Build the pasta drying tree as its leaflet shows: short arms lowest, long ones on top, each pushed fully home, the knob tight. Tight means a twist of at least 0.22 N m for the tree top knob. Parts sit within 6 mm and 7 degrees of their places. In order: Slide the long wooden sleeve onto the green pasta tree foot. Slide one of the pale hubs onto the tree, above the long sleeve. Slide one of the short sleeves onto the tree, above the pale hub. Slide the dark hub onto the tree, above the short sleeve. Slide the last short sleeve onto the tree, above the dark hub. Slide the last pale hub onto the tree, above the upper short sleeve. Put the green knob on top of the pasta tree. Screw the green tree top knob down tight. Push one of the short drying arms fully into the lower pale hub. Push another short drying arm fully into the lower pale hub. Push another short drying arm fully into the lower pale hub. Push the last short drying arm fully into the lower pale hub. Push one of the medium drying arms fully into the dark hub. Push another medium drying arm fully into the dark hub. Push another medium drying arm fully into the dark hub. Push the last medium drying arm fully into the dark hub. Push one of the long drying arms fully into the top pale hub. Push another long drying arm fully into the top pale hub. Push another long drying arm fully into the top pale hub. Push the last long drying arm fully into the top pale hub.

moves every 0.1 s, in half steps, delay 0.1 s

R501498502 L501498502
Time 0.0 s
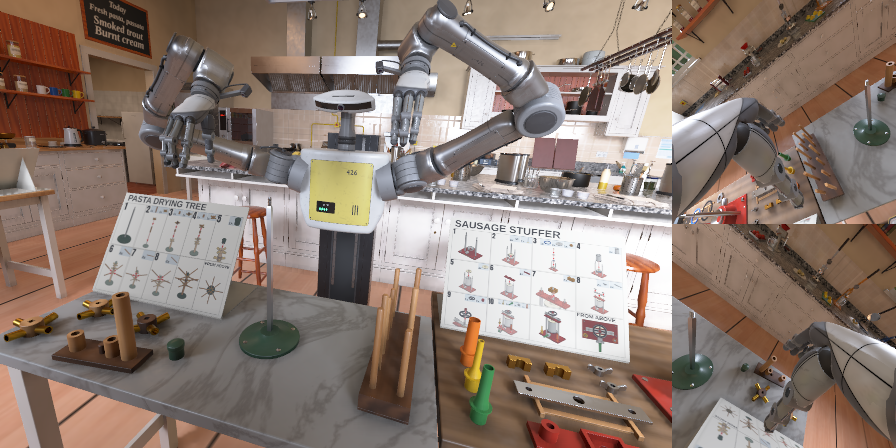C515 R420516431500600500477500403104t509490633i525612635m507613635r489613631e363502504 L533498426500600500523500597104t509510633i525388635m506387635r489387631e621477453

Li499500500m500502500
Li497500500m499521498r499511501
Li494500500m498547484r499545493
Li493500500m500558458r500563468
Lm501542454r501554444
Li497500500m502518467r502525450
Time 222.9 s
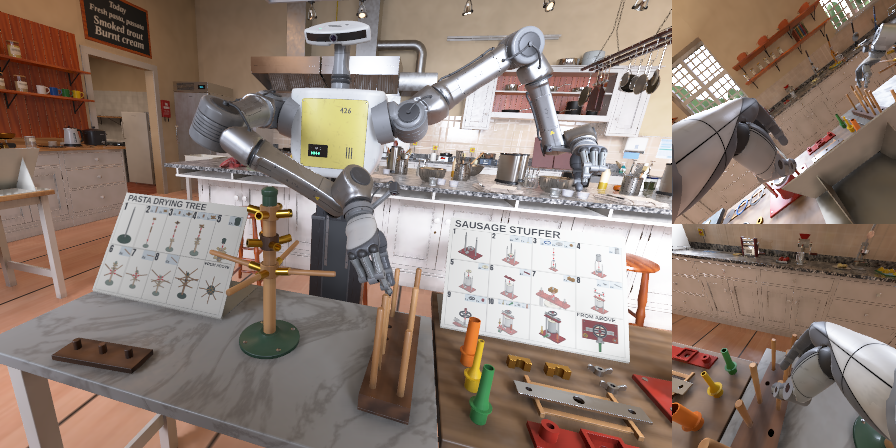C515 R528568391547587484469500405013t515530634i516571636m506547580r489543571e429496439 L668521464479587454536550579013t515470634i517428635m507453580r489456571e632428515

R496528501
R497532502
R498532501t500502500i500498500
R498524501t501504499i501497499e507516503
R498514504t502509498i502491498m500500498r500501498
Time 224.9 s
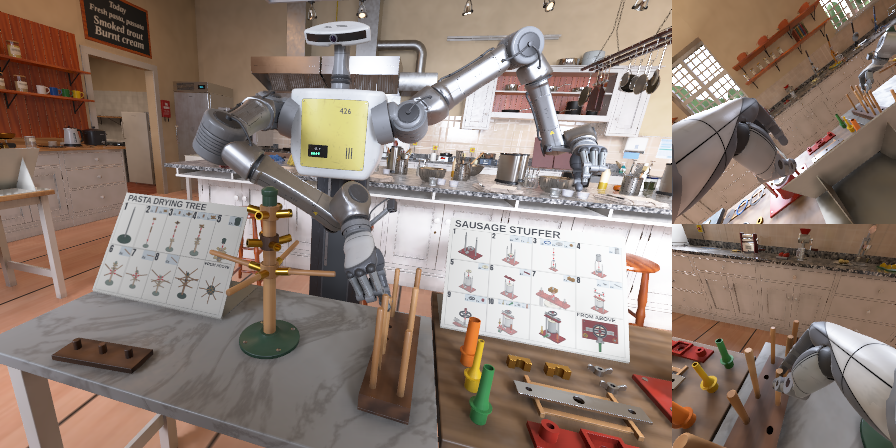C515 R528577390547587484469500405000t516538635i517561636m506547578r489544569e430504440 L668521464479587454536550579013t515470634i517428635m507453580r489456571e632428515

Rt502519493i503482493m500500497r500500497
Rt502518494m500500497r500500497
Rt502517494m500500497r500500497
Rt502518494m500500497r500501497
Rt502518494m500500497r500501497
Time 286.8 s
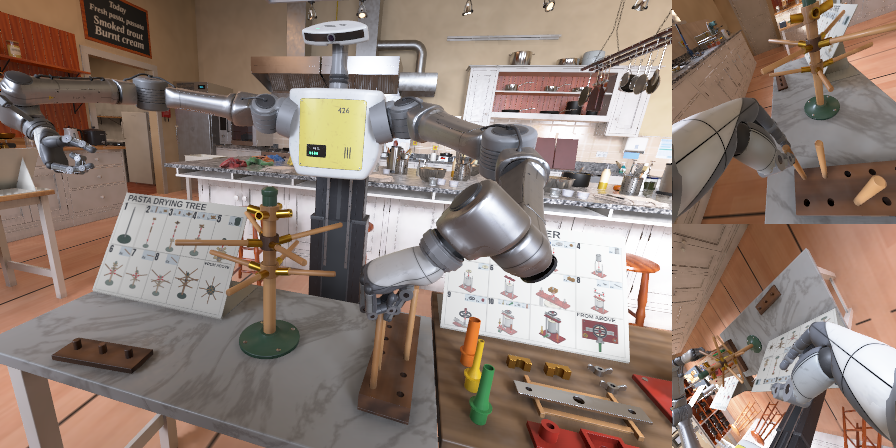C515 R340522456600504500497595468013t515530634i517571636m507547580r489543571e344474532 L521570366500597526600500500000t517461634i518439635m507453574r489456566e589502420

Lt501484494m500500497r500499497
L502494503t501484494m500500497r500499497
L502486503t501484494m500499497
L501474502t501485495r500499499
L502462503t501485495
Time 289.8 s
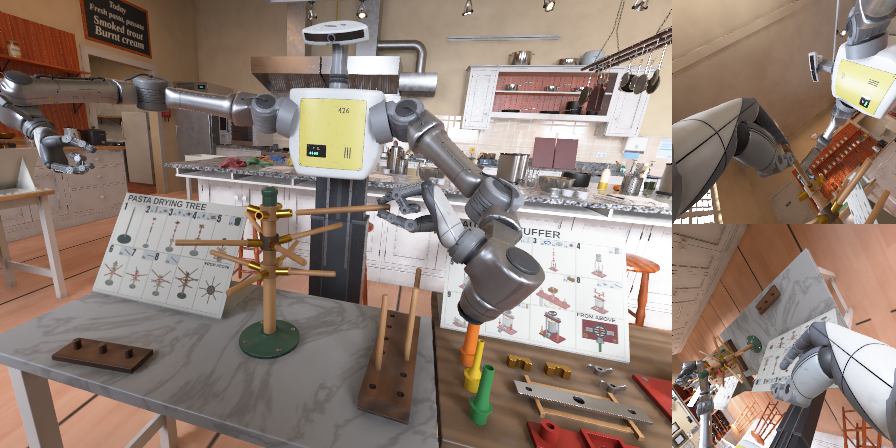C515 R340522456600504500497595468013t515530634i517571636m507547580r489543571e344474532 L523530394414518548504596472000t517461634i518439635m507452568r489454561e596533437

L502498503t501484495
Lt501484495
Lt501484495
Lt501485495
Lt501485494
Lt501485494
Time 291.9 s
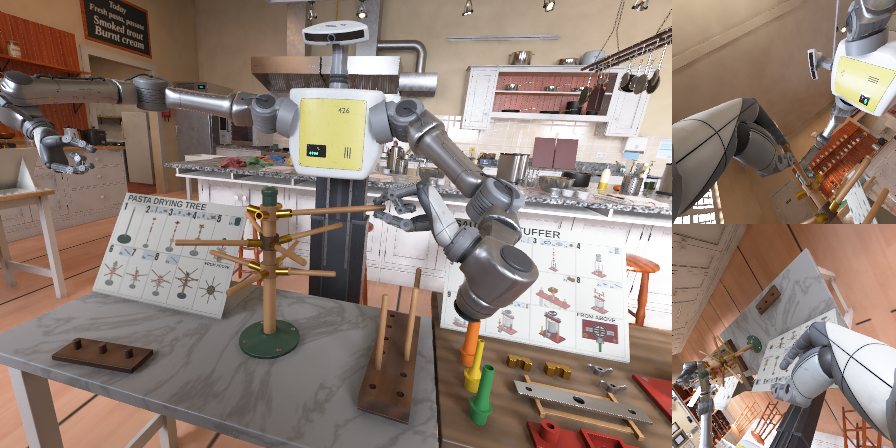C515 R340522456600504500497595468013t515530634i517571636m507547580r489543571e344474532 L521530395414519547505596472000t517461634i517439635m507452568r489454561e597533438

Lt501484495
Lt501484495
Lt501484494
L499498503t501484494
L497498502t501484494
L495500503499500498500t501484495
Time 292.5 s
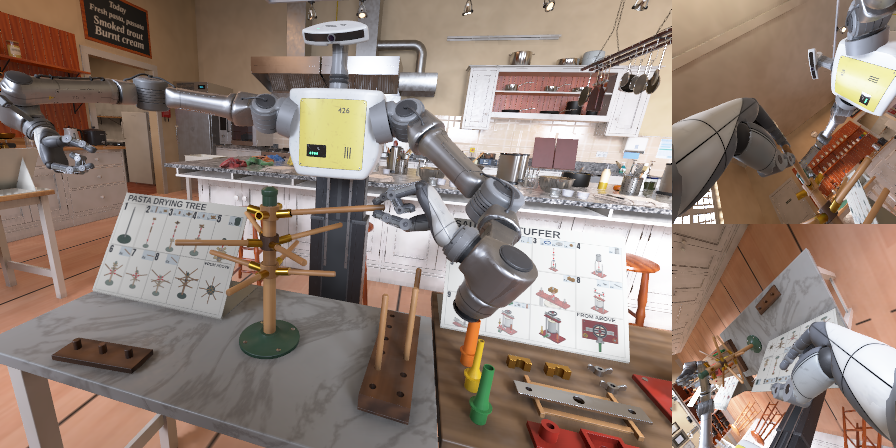C515 R340522456600504500497595468013t515530634i517571636m507547580r489543571e344474532 L520530395414519547505596472000t517461634i517439635m507452568r489454561e597534437

L495500503t501484495
Lt501484495
L499498503t501484494
Lt501484494
Lt501484494
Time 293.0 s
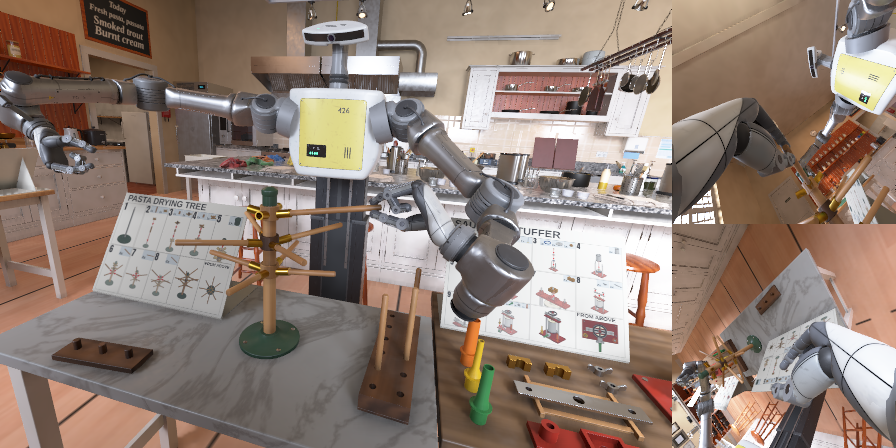C515 R340522456600504500497595468013t515530634i517571636m507547580r489543571e344474532 L519531395414520547506596471000t517461634i517439635m507452568r489454561e597533437

Lt501484495
Lt501484495
L499500503t500484495
L495500503t500484494
L489500505t500484494
L486502507t500484494
L484504508t500484495
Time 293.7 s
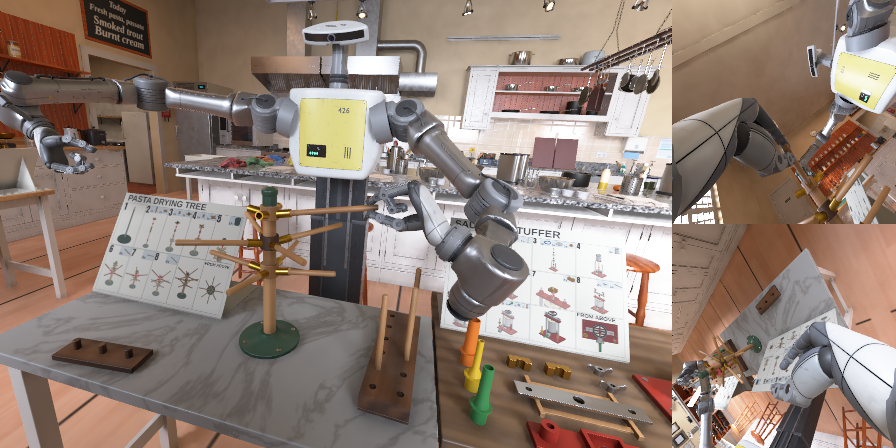C515 R340522456600504500497595468013t515530634i517571636m507547580r489543571e344474532 L517531396414520547506596471000t517461634i517439635m507452568r489454561e596534437

L484504508t500484495
L487502506t500484495
L493500504t500484494
L498498504t500484494
Lt500484494
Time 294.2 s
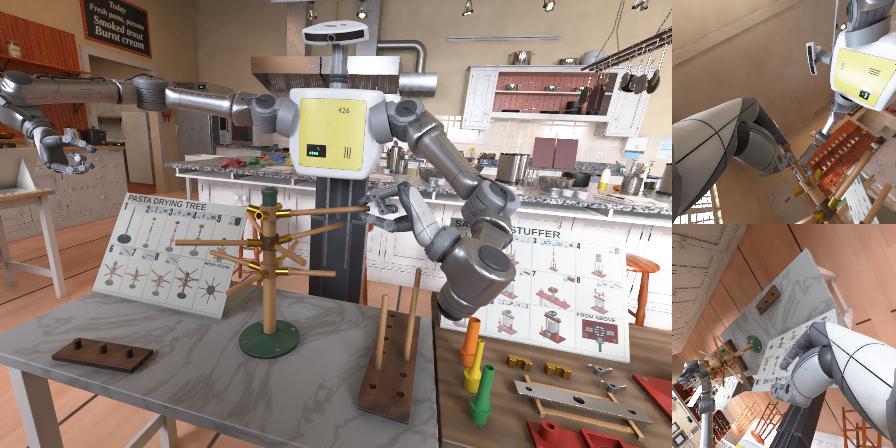C515 R340522456600504500497595468013t515530634i517571636m507547580r489543571e344474532 L514532397414520547506596471000t517461634i517439635m507452568r489454561e595535437

Lt500484495
Lt500484495
R503498501i499498500 Lt500484495
R511500498503502501500t501504501i500495500 Lt500484495
R523504494509504499500i500495500 Lt500484495
R543512488518504498500t501504500i501494500 Lt500484494
R561520480525506498500t501505500i501494500 Lt500484494
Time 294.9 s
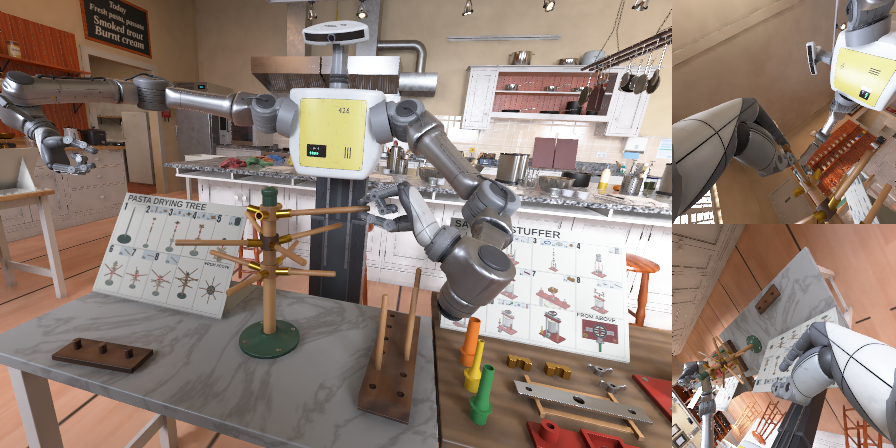C515 R343523455600503499497596472008t516533635i517566636m507547580r489543571e344473532 L514532397414520547506596471000t517461634i517439635m507452568r489454561e595535437

R584530470532508498500t501505500i501494500 Lt500484494
R598536463538512499500i501494500 Lt500484495
R607542462539512500500t501505500i500494500 Lt500484495
R608546461538512499500t501505500i500495500 Lt500484495
R610552459535512498500t501505500e501520456 Lt500484495
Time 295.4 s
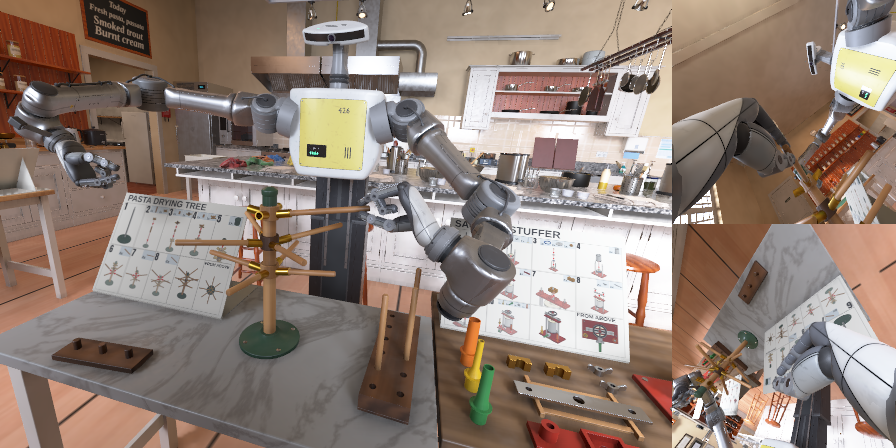C515 R366532445600503491497600503000t517539635i518558636m507547580r489543571e344476529 L514532397414520547506596471000t517461634i517439635m507452568r489454561e595535437

R608554461532512500500t501505500e502526453 Lt500484494
R607556462531512503500t500502499i500497499e504530449 Lt500484494
R605558463528512503500t501507497i502491497m500500499r500500499e505536443 Lt499484494
R604558461527512501500t501507497m500500496r500500497 Lt499484495
R602562462526514502500t501505499i501495499 Lt499484495
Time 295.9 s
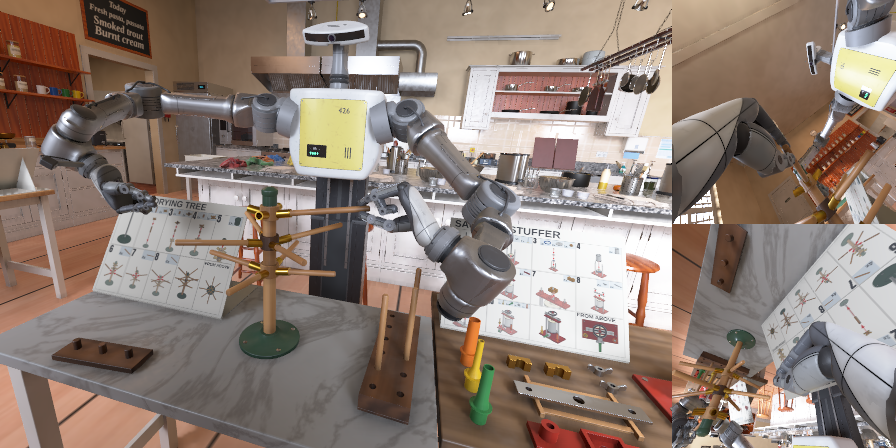C515 R393547434598506482500595531000t517543634i518555635m507547580r489543570e345483516 L514532397414520547506596471000t517461634i517439635m507452568r489454561e595535437

R599564464524514503500t500504499m500500497r500500497 Lt499484495
R593562466522514504500m500500497r500501497 Lt499484495
R577554472518512505500t501504499i500498499 Lt499484494
R561544480512510504500t501504499m500500499r500501500 Lt499484494
R543528488508508502500t501504499i500500499m500500502r500500502 Lt499484494
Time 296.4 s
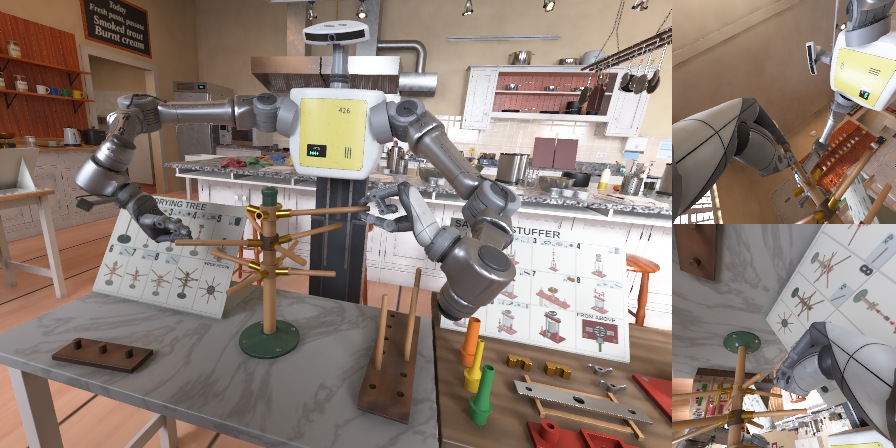C515 R417563424596512474502587549000t517541635i518554635m507547574r489544566e349493502 L514532397414520547506596471000t517461634i517439635m507452568r489454561e595535437

R524516493t501504499m500500503r500499503 Lt499484495
R511506498501502502500i500501500m500500503 Lt499484495
Rt501503499m500500502r500500502 Lt499484495
Rr500500501 Lt499484494
Rm500500501 Lt499484494
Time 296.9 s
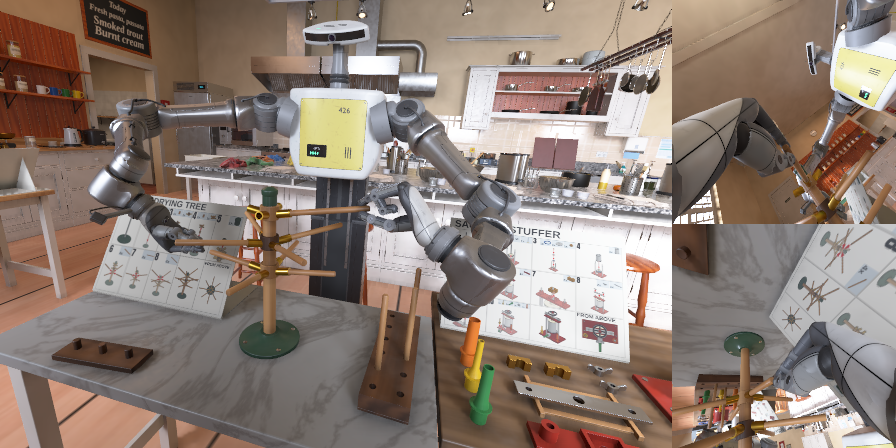C515 R421566423595514472503586551000t517541635i518553635m507547578r489544569e350495500 L514532397414520547506596471000t517461634i517439635m507452568r489454561e595535437

Rt501504499 Lt499484494
Lt499484495
Lt499484495
Lt499484495
Lt499484494
Lt499484494
Lt499484494
Lt499484495
R499500503 Lt499484495
Ri500502500 Lt499484495
Rt500503498 Lt499484494
R499498503 Lt499484494
Rt501504499i500501500m500500499 Lt498484494
Rt501505499i500500499m500500498r500500498 Lt498484495
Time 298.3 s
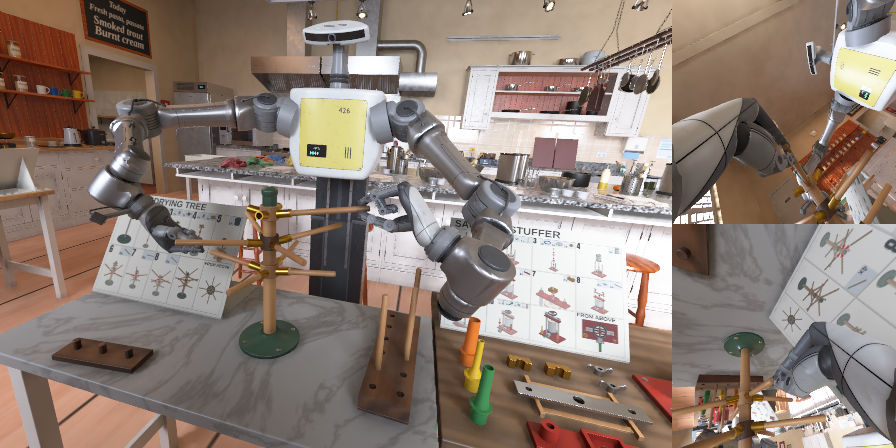C515 R421566423595514472503586551000t517540634i519553635m507547578r489544570e350495500 L514532397414520547506596471000t517461634i517439635m507452568r489454561e595535437

R501498502m500500497r500501497 Lt498484495
R506498501i500501500 Lt498484495
R509500499 Lt498484494
R511500498t501504498 Lt498484494
R511500498e506498484 Lt498484494
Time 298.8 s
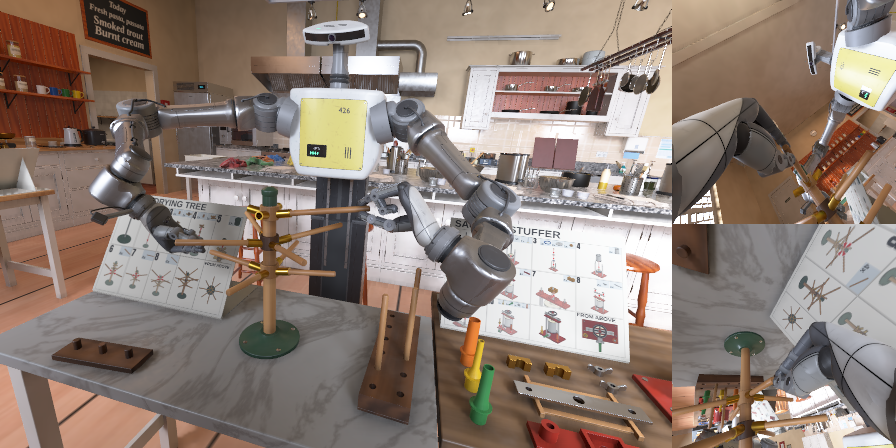C515 R422567422595514472503586551000t517541634i519553635m507547575r489545567e350495500 L514532397414520547506596471000t517461634i517439635m507452568r489454561e595535437

R512500499e506498484 Lt498484495
R512500499m500500499e505504489 Lt498484495
R509500499r500500499 Lt498484495
R507500500m500500499 Lt498484494
R506500501m500500499 Lt498484494
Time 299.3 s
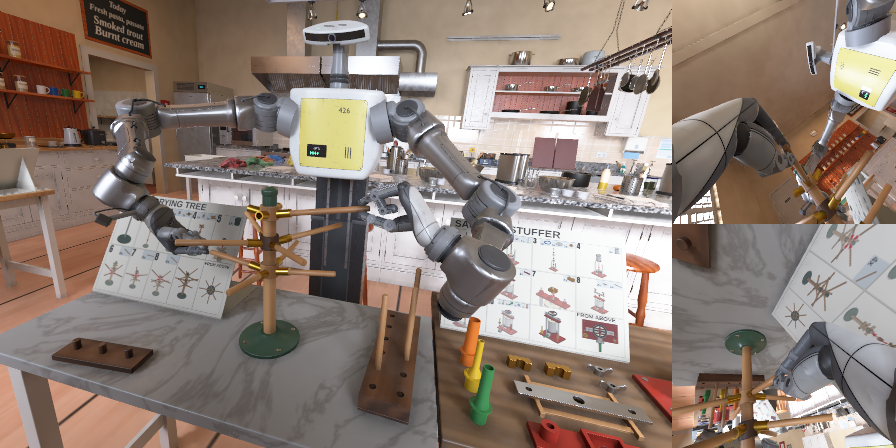C515 R425567421595514472503586551000t517540634i519553635m507547574r489545566e351495498 L514532397414520547506596471000t517462634i517439635m507452568r489454561e595535437

R506500501 Lt498484494
R506500501 Lt498484494
R506498501 Lt498484495
R506498501 Lt498484495
Lt498484495
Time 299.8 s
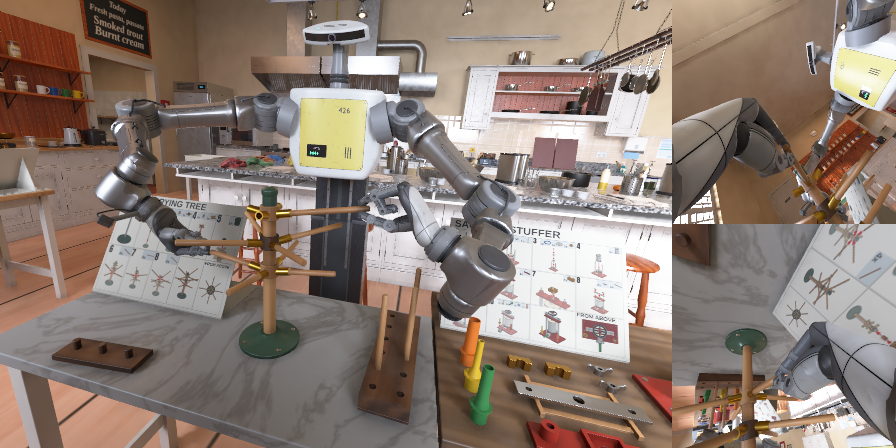C515 R426567421595514471503586551000t517540634i519553635m507547574r489545566e351495497 L514532397414520547506596471000t517462634i517439635m507452568r489454561e595535437

Lt498484494
R501498502 Lt498484494
Lt498484494
Rt501504499i501502500 Lt498484494
Lt498484495
R499498503i500502500 L499500503t499492498i502509497
R493498504 Lt500500501i500501500
R485496506 L499502503t500501500i500499500
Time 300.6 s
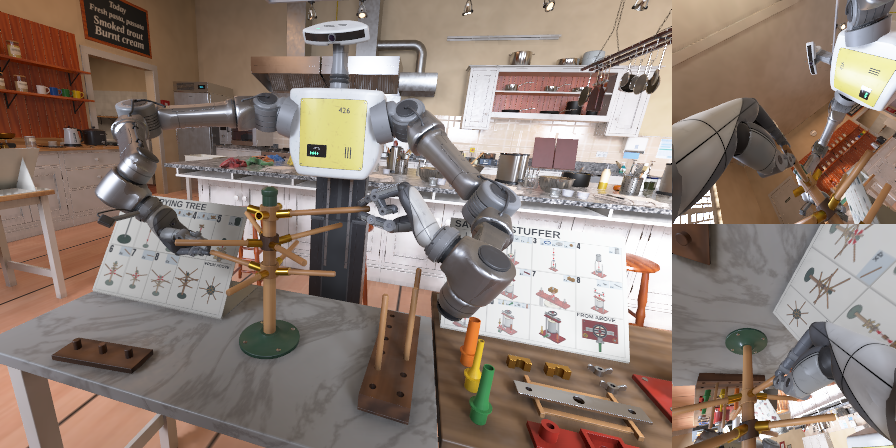C515 R426567421595514472503586551000t517540634i520553635m507547574r489545566e351495497 L514532397414520547506596471001t516462634i517439635m507452568r489454561e595535437

R473494511 L498504504
R458488516 L499504503t500500499i500499500
R441478523t501503499 L499502503i500499500
R426468530 L504500502t499504499i499494499m500500501
R414456534i500503500 L507498500t499507500i499490500m500499504r500502505
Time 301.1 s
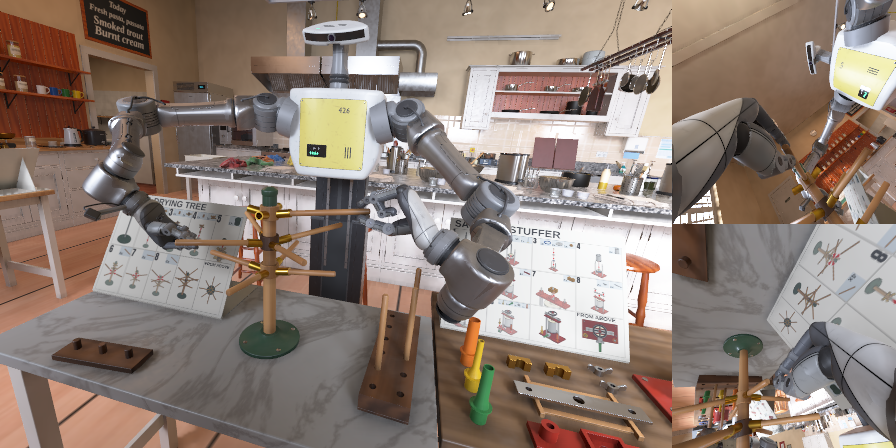C515 R413563426595514471503586551000t517540634i519553635m507547574r489545566e348491505 L513533397414520547506596471004t516465634i517436635m507452568r489454561e594536437

R406448539i500503500 L517496496t499506500i499492500m500500505r500503507
R398442542i500503500 L526494492t499503501i499496501m500503506r500503507
R395438544i500502500e490454543 L538494491498500501500m500502507r500501506
R395436544i500502500 L545494491492500503500i500501500
R395434544 L549498494485500506500m500499504
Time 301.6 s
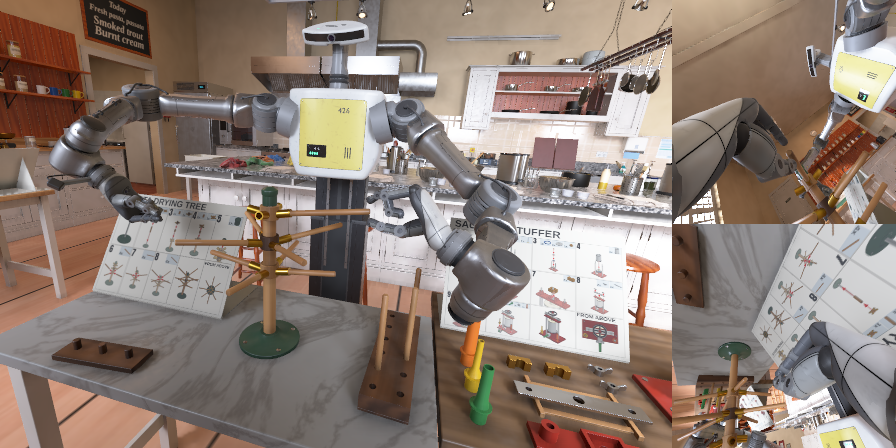C515 R390550435595514471503586551000t517540634i519553635m507547574r489545566e345482516 L519532395414520547506595470013t515470635i516428636m507454577r489457570e595534437

R395436544 L548504499474500508500
R395436544 L544512509465502509500m500500502
R395436544 L543518517456502513500
R395436544 L545522527451502514500
R399438544 L547526538450502515500
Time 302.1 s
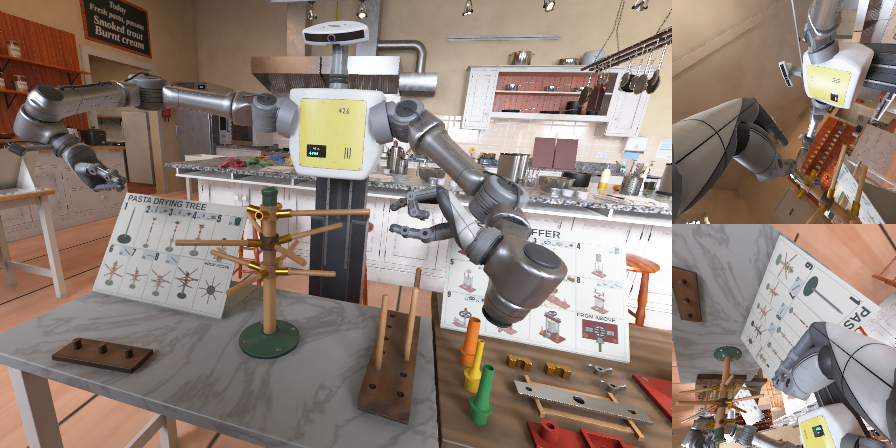C515 R362534446595514471503586551000t517540634i520553635m507547574r489545566e344473526 L531535395412525540498583444013t515470635i516429635m507453580r489457571e598532437

R409444540 L550530546448502516500e547484524
R424452534 L551534550447502514500e555482531
R445464525 L550536549447502514500e552486535
R465476516 L544538543447502514500
R483486507 L538540535448502516500e540488531
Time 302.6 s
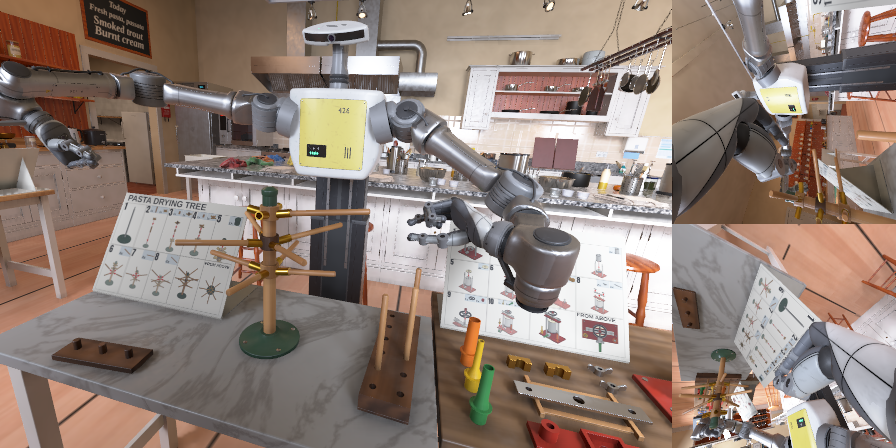C515 R341522455595514471503586551000t517540634i520553635m507547574r489545566e344471527 L543544406408529528488548413013t515470635i516429635m507453580r489457571e612529445

L533540524450502515500e537480523
L527542515453502512500e528482517
L521542510459502511500e520490515
R501498502 L514538507468500507500e513494513
L511534505479500505500e509492506
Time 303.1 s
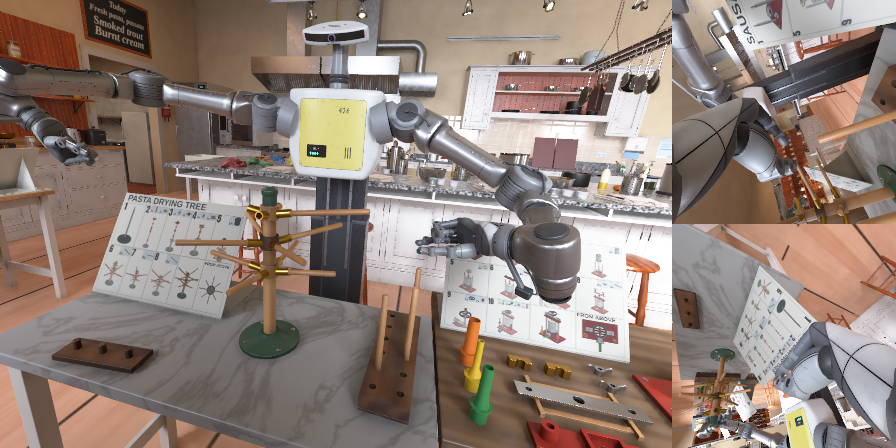C515 R340521455595514472503586551000t517540634i520553635m507547574r489545566e344471526 L549555410405526517484508402013t515470635i516429635m507453580r489457571e621525452

L508526504488500503500e502494499
L504518502
hold
L501502502499500498500
L501500502
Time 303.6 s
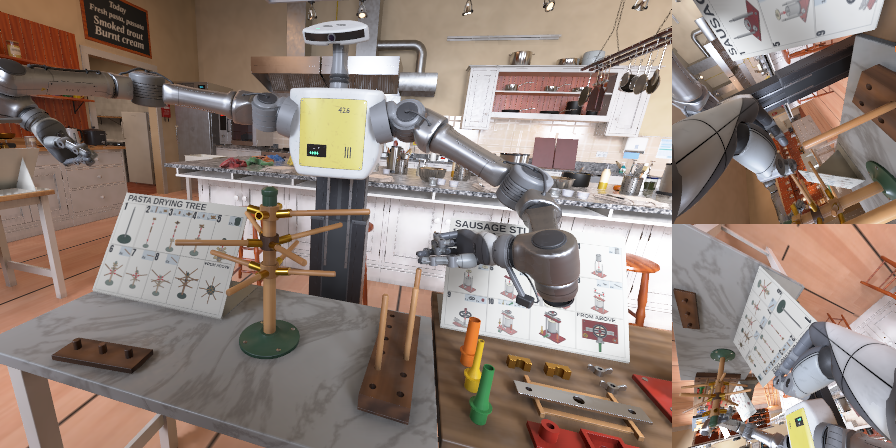C515 R340522455595514472503586551000t517540634i520553635m507547574r489545566e344471526 L550560410405526515484500401013t515470635i516429635m507453580r489457571e622524453

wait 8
R504498502
hold
hold
hold
L501504502
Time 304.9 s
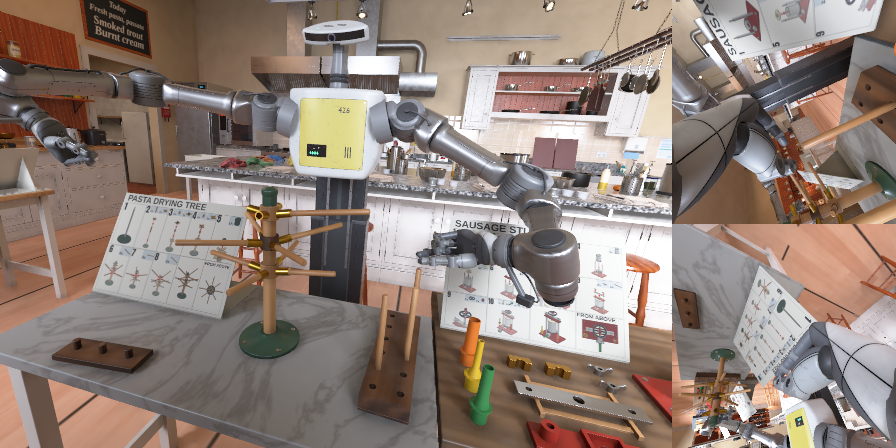C515 R340522455595514472503586551000t517540634i520553635m507547574r489545566e344471526 L550560410405526515484500401013t515470635i516429635m507453580r489457571e622524453

L501510502
L498520501
L498528501
L498534501
L501534502t501497500i500502500
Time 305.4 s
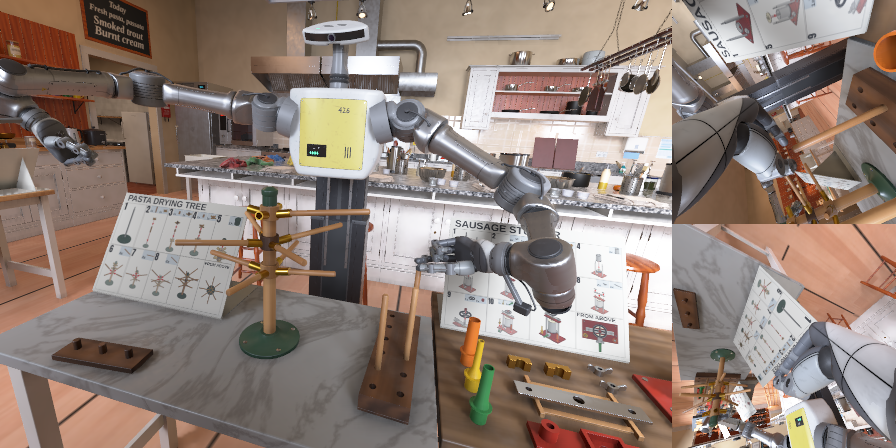C515 R340522455595514471503586551000t517540634i520553635m507547574r489545566e344471526 L550565410405526515484500401013t515470635i516429635m507453580r489457571e621526453

L501526502t500496499i500503499
L501516502t501490498i501508498m500500498r500499499
L501506502t500498500i500501500m499500500r500500501
Lt500494499i500505499m499500499r500500499
Lt499504501i499497501m500500501r500500501
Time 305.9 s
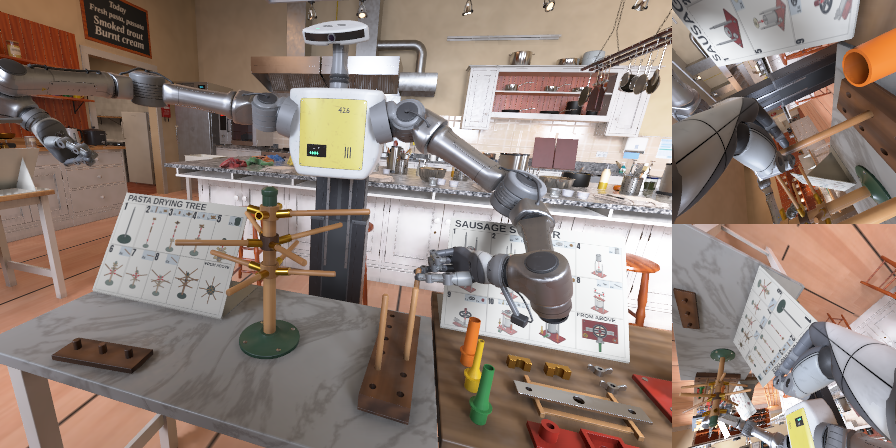C515 R340522455595514472503586551000t517540634i520553635m507547574r489545566e344471526 L549570410405526515484500401004t516464634i517433635m507453579r489457571e619529452

hold
hold
Lt500497500i500501500
Lt501495500i501504500
Lt501495500
Lt501496500i501504500
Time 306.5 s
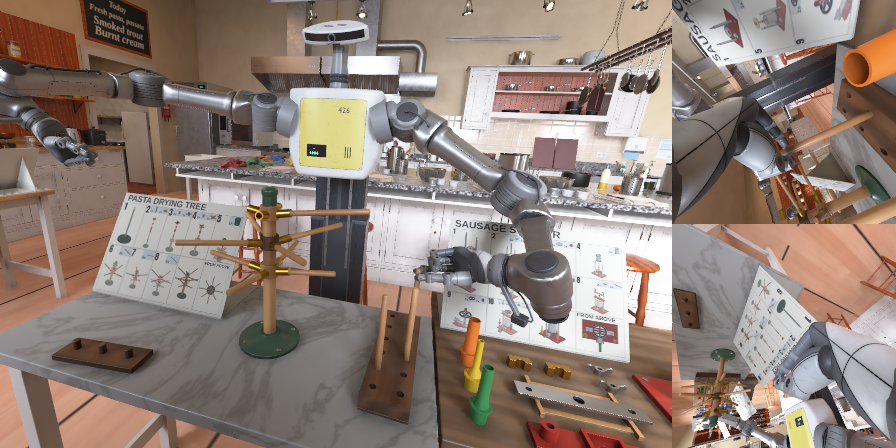C515 R340522455595514472503586551000t517540634i520553635m507547574r489545566e344471526 L549570410405526515484500401003t516463634i517434635m507453580r489456571e619529452

Lt501496500i500504500
Lt500499500i499500500
Lt500494498i500506498m500500499r500500499
Lt501488495i502512495m500500497r500500497
Lt502483494i503516494m500500496
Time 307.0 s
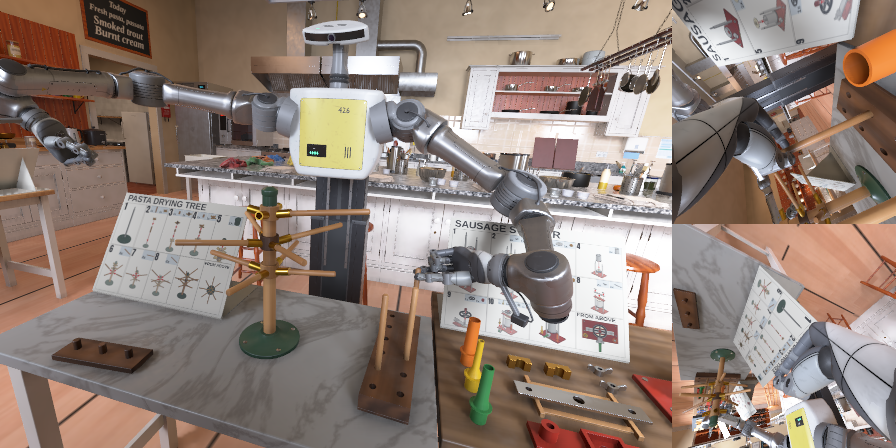C515 R340522455595514472503586551000t517540634i520553635m507547574r489545566e344471526 L550570410405526515484500401000t517461635i517436635m507453580r489456571e619529452

Lt501484494r500500497
Lt501484495m500500497r500500497
Lt501484495m500500497r500500497
Lt501484494m500500497r500500497
Lt501485494m500500497r500499497
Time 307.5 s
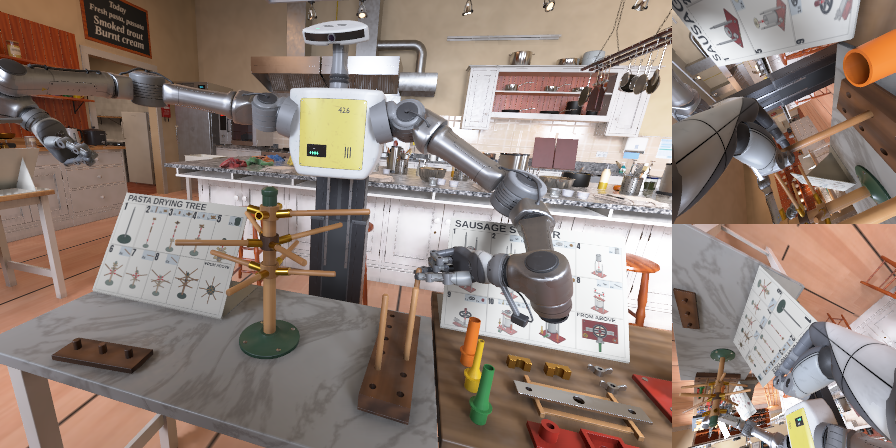C515 R340522455595514472503586551000t517540634i520553635m507547574r489545566e344471526 L550570410405526515484500401000t517460634i518437635m507453575r489456566e619529452

Lt501485494m500500497r500499497
Lt501485494m500500497r500499497
Lt501485495m500500497
L502496503t501485495m500499497r500499498
L502492503t501485495
